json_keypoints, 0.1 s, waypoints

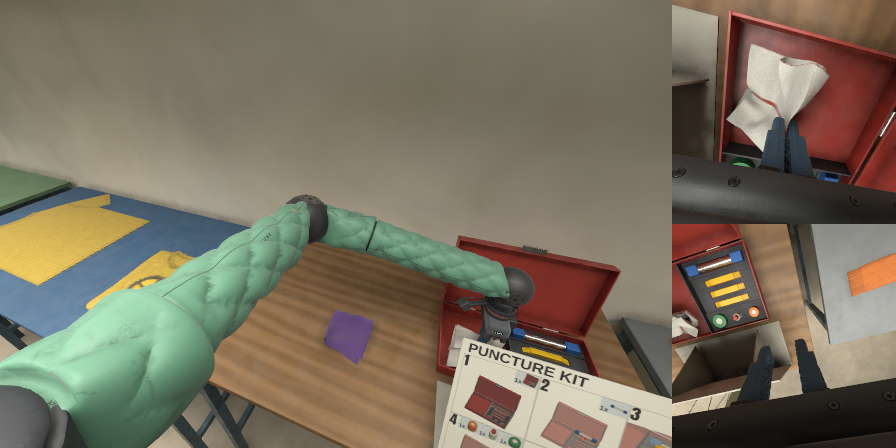R 627 -562 356, 0 0 -100, -4 -100 0, 26. L 671 -200 91, 0 0 -100, 100 -1 0, 3. Base. Camera 140 27 758, 77 29 -56, 35 -94 0
{"right": {"points": [627.0, -562.0, 476.2, 628.0, -539.0, 356.1, 625.9, -585.1, 356.2]}, "left": {"points": [671.5, -200.7, 210.9, 682.8, -200.3, 90.9, 659.6, -200.1, 90.9]}, "base": [0.0, 0.0, 0.000]}

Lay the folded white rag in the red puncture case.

{"right": {"points": [627.1, -561.9, 476.2, 628.0, -538.9, 356.2, 626.1, -585.0, 356.2]}, "left": {"points": [710.8, -199.5, 182.1, 720.9, -200.0, 62.1, 701.0, -198.7, 62.1]}, "base": [0.0, 0.1, 0.001]}
